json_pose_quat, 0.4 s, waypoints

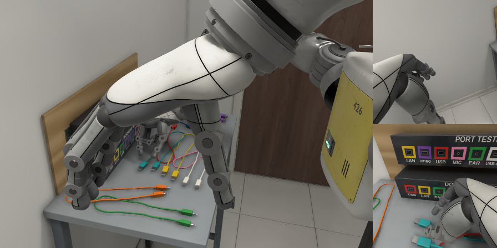R 599 -206 41, 16 55 -82, 96 -28 0, 13, tips 15 30 134, 17 71 136, 7 47 80, -11 44 71. L 463 403 396, 0 0 -100, -100 0 0, 104, tips 9 10 133, 25 -112 135, 6 -113 135, -11 -113 131. Base. Camera 423 642 585, 6 -89 -46, -100 -9 4
{"right": {"position": [0.599, -0.206, 0.041], "rotation": [0.180, -0.761, -0.574, -0.242], "gripper": 0.013, "thumb": [0.015, 0.030, 0.134], "index": [0.017, 0.071, 0.136], "middle": [0.007, 0.047, 0.080], "ring": [-0.011, 0.044, 0.071]}, "left": {"position": [0.463, 0.403, 0.396], "rotation": [0.000, 0.707, -0.707, -0.001], "gripper": 0.104, "thumb": [0.009, 0.010, 0.133], "index": [0.025, -0.112, 0.135], "middle": [0.006, -0.113, 0.135], "ring": [-0.011, -0.113, 0.131]}, "base": [0.000, 0.000, 0.000]}

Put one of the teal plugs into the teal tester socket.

{"right": {"position": [0.606, -0.193, 0.015], "rotation": [0.175, -0.773, -0.560, -0.242], "middle": [0.007, 0.048, 0.080]}}
